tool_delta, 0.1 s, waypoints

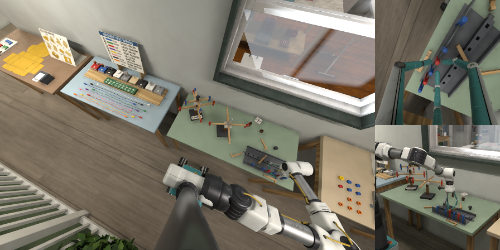R 676 1082 47, 0 100 0, 41 0 91, 32, tips 0 -22 199, 19 11 199, -19 11 199. Base. Camera 1179, -1 92 38, 100 1 0

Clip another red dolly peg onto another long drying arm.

R500500503500499499499t500500500i500500500m500500500 B500500500
